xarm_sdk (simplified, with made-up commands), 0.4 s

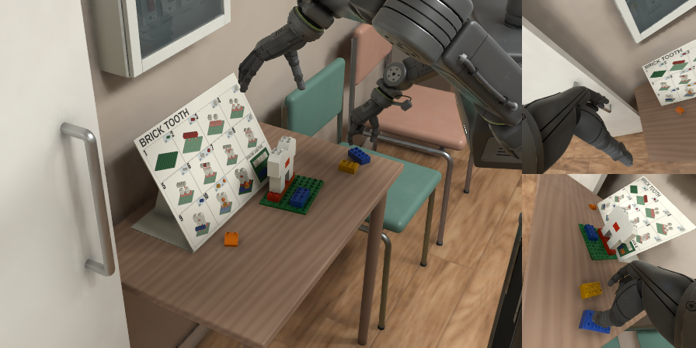R 267 -506 87, -1 -1 -100, 94 34 -1, 32, tips 12 9 104, 13 70 105, 5 37 62, -8 34 55, -18 33 50. L 471 53 518, 0 0 -100, -100 0 0, 81, tips 13 10 103, 18 -89 104, 3 -90 105, -11 -90 102, -24 -88 86. Base. Camera 387 1161 1058, 8 -83 -55, -100 -10 0
right.set_servo_cartesian([266.8, -506.5, 86.7, -179.2, 0.3, 109.6])
right.set_gripper_position(342)
right.move_thumb(12.4, 8.6, 104.0)
right.move_index(12.9, 70.4, 105.2)
right.move_middle(5.5, 36.9, 61.9)
right.move_ring(-8.4, 33.7, 55.3)
right.move_little(-18.3, 32.6, 50.4)
left.set_servo_cartesian([471.3, 52.6, 518.4, 179.9, 0.1, -90.0])
left.set_gripper_position(850)
left.move_thumb(12.6, 10.4, 103.3)
left.move_index(17.7, -89.0, 104.2)
left.move_middle(3.3, -89.5, 105.2)
left.move_ring(-10.5, -90.1, 102.1)
left.move_little(-23.6, -87.9, 85.7)
base.move(0.0, 0.0, 0.0)

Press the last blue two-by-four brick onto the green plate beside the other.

right.set_servo_cartesian([265.2, -549.8, 40.6, -180.0, 0.1, 121.0])
right.set_gripper_position(343)
right.move_thumb(12.4, 8.1, 104.3)
right.move_index(13.0, 70.3, 105.2)
right.move_middle(5.5, 36.9, 61.8)
right.move_ring(-8.5, 33.8, 54.6)
right.move_little(-18.1, 32.5, 50.4)
left.set_servo_cartesian([471.7, 52.2, 518.2, 179.9, 0.1, -89.9])
base.move(0.2, -0.1, 0.0)
